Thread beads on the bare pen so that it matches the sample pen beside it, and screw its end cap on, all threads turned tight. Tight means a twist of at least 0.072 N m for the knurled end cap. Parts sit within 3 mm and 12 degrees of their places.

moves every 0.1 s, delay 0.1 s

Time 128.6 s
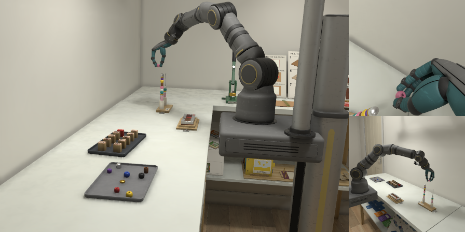C513 R485540677500600499411500546009t512527605i520549606m505550605e542490596

R523509540500508500500
R513508523
R506505511
R502502504501501500500
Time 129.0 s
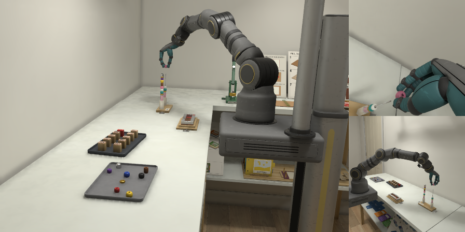C513 R491543687500600499414501552009t512527605i520549606m505550605e543496603

hold
hold
hold
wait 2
R499500499t501504499m500499500
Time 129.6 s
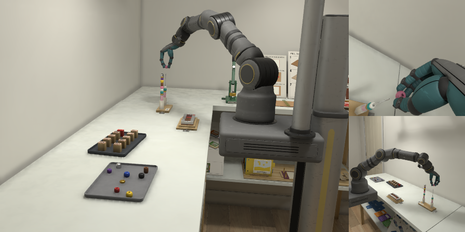C513 R491543687500600500415500552009t512527605i520549606m505550605e543496603

R499500498
hold
hold
hold
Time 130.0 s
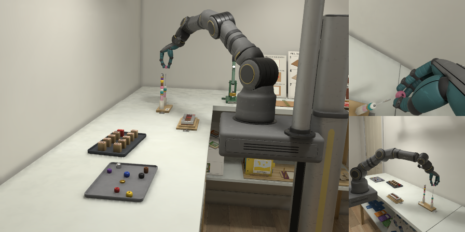C513 R491543687500600500415500552009t513528605i520549606m505550606e543495602

R500499500
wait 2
R499507500
R499514500
R499518500
R499517500
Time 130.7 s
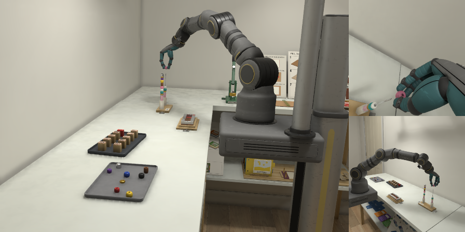C513 R491546687500600500415500552009t513528605i520549606m505550606e543496602

R499514500
R499513500
R500516499
R500522500
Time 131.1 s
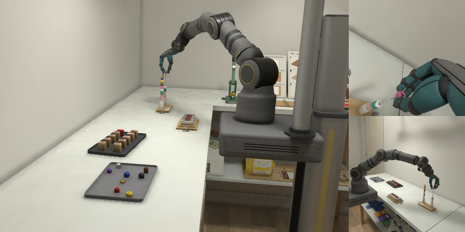C513 R491551687500600500415500552009t513528605i520549606m505550606e543496603

R500527500
R500531500
R499529500
R500525500
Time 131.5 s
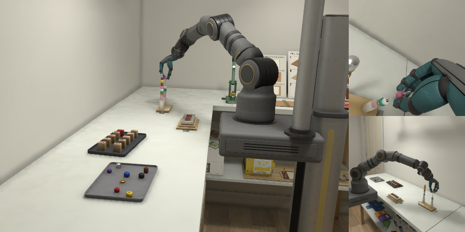C513 R491560687500600500415500552009t513528605i520549606m505550606e542498604

R500517500
hold
hold
hold
